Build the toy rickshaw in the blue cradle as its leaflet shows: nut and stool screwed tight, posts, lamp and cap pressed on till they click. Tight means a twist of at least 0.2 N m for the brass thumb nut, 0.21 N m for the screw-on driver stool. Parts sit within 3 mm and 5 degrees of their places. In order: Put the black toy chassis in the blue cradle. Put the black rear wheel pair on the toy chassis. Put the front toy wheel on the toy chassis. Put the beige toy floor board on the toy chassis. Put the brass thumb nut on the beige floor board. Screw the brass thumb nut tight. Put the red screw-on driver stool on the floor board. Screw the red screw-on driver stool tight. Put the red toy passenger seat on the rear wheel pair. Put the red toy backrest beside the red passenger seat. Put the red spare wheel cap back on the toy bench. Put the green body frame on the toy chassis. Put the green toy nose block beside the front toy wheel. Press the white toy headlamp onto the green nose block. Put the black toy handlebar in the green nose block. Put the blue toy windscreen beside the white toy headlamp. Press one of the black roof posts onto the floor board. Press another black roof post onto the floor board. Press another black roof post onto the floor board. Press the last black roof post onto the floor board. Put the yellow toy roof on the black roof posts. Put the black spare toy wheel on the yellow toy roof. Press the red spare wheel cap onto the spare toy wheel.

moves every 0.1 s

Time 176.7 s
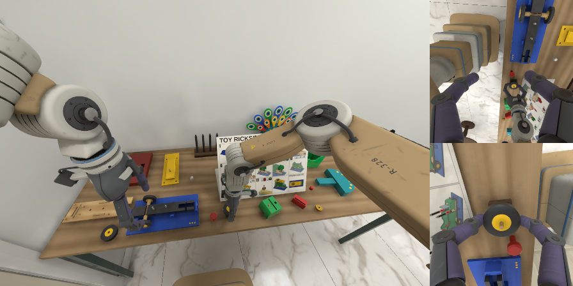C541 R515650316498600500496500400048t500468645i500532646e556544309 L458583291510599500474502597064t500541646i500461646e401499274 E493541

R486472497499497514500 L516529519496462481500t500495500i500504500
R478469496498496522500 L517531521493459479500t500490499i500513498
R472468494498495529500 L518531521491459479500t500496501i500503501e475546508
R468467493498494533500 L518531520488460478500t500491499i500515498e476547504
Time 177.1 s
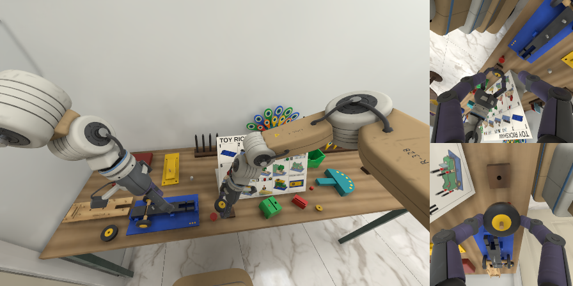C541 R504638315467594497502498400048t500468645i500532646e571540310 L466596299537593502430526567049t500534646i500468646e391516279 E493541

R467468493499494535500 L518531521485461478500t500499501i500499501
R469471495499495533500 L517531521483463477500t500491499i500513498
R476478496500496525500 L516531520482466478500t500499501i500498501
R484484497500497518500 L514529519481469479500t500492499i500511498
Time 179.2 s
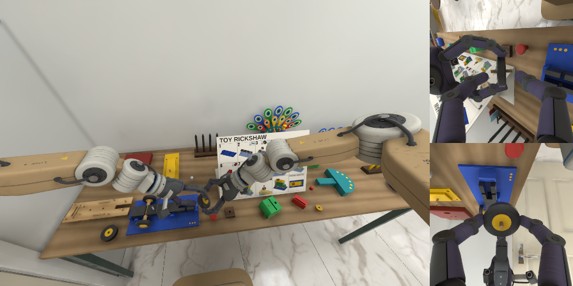C541 R490626313429570494510501400048t500468645i500532646e589549307 L485621312569572507429570493040t500529646i500472646e389552283 E493541

hold
Lt500495500i500505500
hold
Lt500495500
Lt500495500i500505500
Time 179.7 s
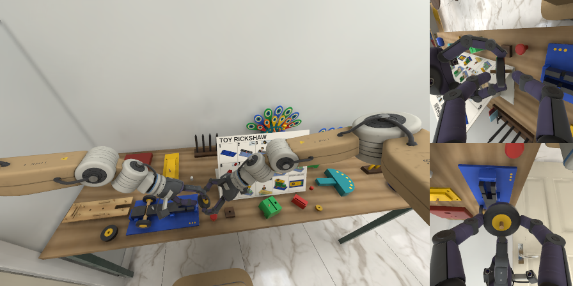C541 R490626313429570494510501400048t500468645i500532646e589549307 L485621312569572508429570493031t500524646i500477646e389552283 E493541

Lt500495500i500505500
Lt500495500
Lt500495500i500505500
Lt500495500i500505500
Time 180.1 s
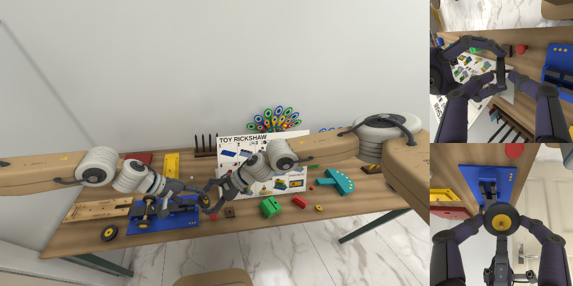C541 R490626313429570494510501400048t500468645i500532646e589549307 L485621312569572508429570493019t500518646i500482646e389552283 E493541

Lt500495500i500505500
Lt500495500i500505500
Lt500495500i500505500
Lt500494497i500509496
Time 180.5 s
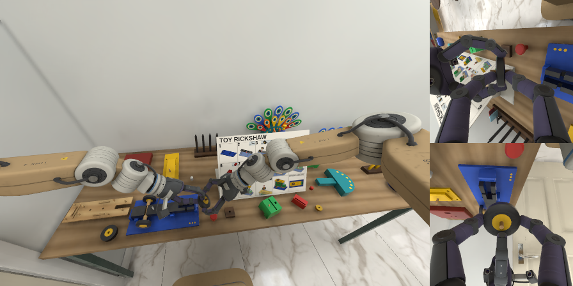C541 R490626313429570494510501400048t500468645i500532646e589549307 L485621312569572508429570493011t500513647i500485647e389552283 E493541

Lt500482490i500527485
Lt500471481i500541471
Lt500468479i500544467
Lt500469480i500544468
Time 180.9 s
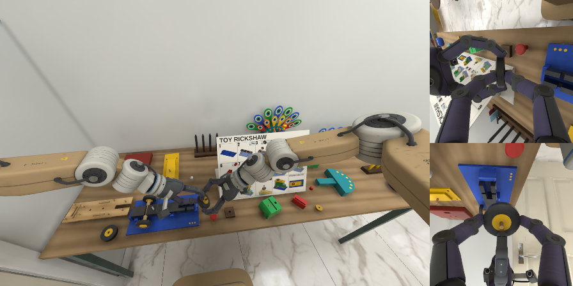C541 R490626313429570494510501400048t500468645i500532646e589549307 L485621312569572508429570493007t500511645i500487646e389552283 E493541

hold
Lt500470481
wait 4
L499498499
L498498499
hold
L499498499
hold
Rt500528491i500460485
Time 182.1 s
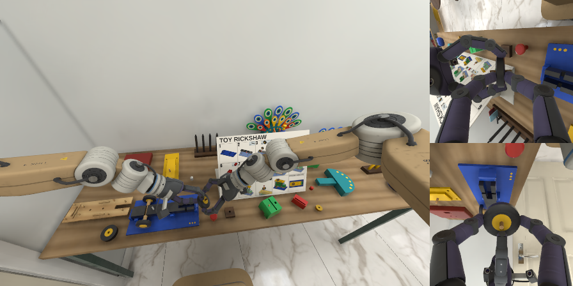C541 R490625313429570494510501400048t500468645i500532646e588549307 L485621312570571508429570493007t500511645i500487646e389552283 E493541

Rt500510498i500485497
Rt500499500i500501500
Rt500497500i500503500
Rt500495500i500504500
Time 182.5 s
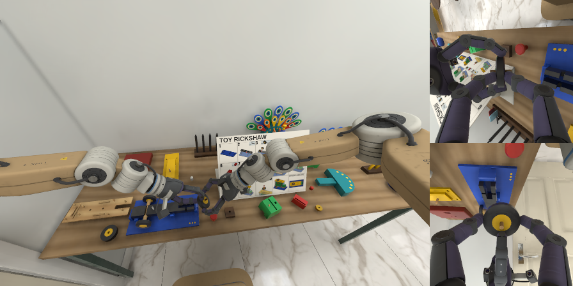C541 R490626313429570494510501400053t500465646i500535646e589549307 L485621312569572508429570493007t500511645i500487646e389552283 E493541

R500499498t500483500i500516500
Rt500483500i500516500
Rt500489500i500512500
Ri500504500
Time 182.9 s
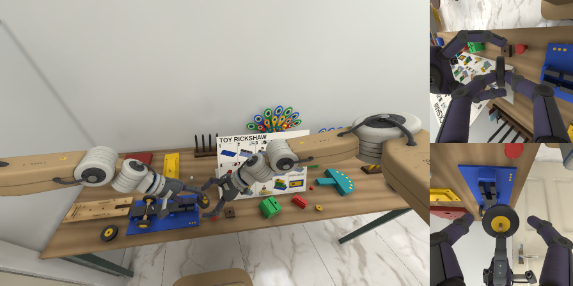C541 R490626313429570494510501400084t500449646i500550647e589549307 L484621312569572508429570493007t500511645i500487646e389552283 E493541

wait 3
R501498499
R504495500
R508491500
R513486500e512488497
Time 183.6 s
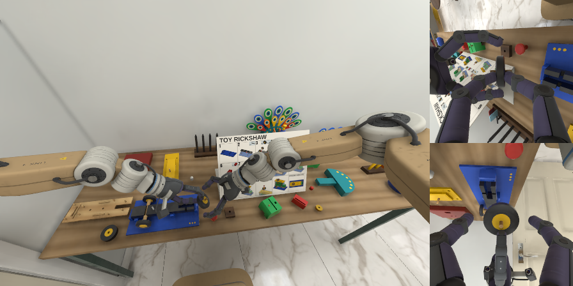C541 R492624313429570494510501400085t500449646i500550647e590548306 L485621312569572508429570493007t500511645i500487646e389552283 E493541

R519480500e515483496 L500498499500500501500
R523476502 L498500500503504504500
R524475501 L496501501508510508500
R519478498500499497500 L493504503514518513500
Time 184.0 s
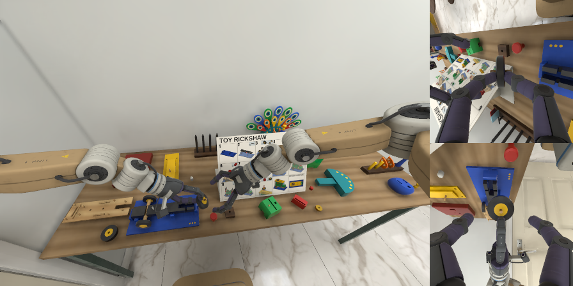C541 R500616314429570494509501400085t500449646i500550647e599541303 L484622313566575507425566501007t500511645i500487646e390550284 E493541

R514480493501499492500 L491505505518526518500
R515474487502498486500 L488507507520533522500
R520467481503498481500 L487507507519536524500
R525461478504497477500 L487508506516538524500
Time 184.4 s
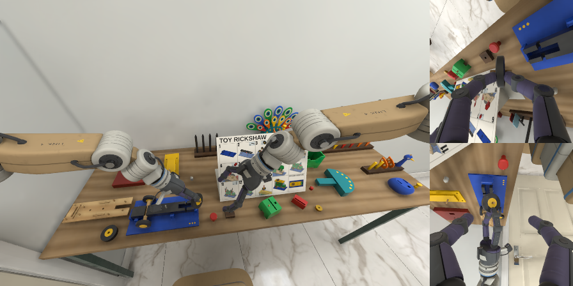C541 R508606309442581495511502401085t500449646i500550647e599528301 L479626315546589504422538549007t500511645i500487646e401541290 E493541

R527458477504497475500e478438487 L487507506514539523500e546473513
R528458477503497474500e474438483 L487508507511541523500
R527459477503497474500e472443479 L487508507508540522500
R526460478503497475500 L489509506505537520500
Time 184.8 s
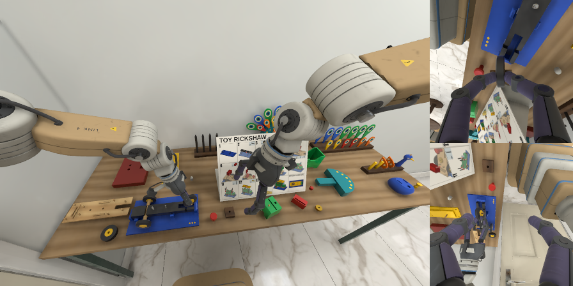C541 R520590301472596498516502401085t500449646i500550647e591504294 L473630319518598501456507589007t500511645i500487646e419531294 E493541

R524462479502497476500 L490510505503533517500
R517472484501498482500 L493509503501522511500
R511480489500499487500 L496507501500512507500
R505490494500499493500 L498504499500505503500
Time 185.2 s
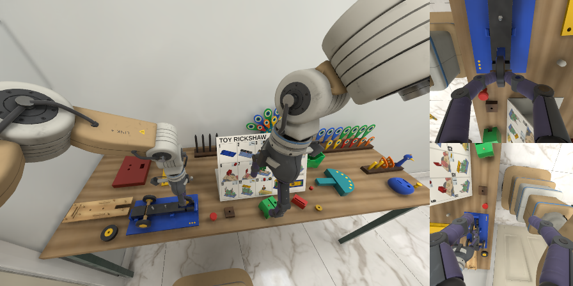C541 R528579295497600500518500402085t500449646i500550647e583491287 L469634321501600500488500599007t500511645i500487646e432531294 E493541

R501496497 L499501499
hold
hold
hold
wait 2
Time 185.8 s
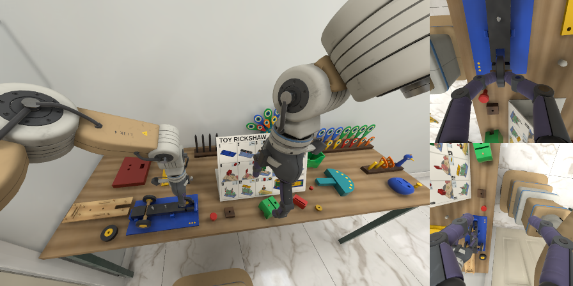C541 R529578294500600500519500402085t500449646i500550647e582490286 L469635321500600500489500599007t500511645i500487646e432531294 E493541

R499499498
hold
hold
R499498499
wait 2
R499499498 L499500498499500500500
L499502499498500500500
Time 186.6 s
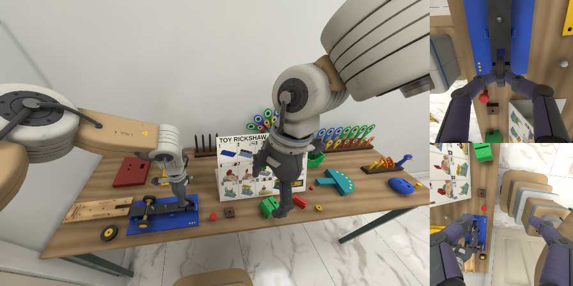C541 R529578294500600500519500402085t500449646i500550647e582490286 L469635320500600499489501599007t500511645i500487646e432531294 E493541

L499503499498500500500
L499504499e501509501
L499504499e499512501
L499504499e499509501
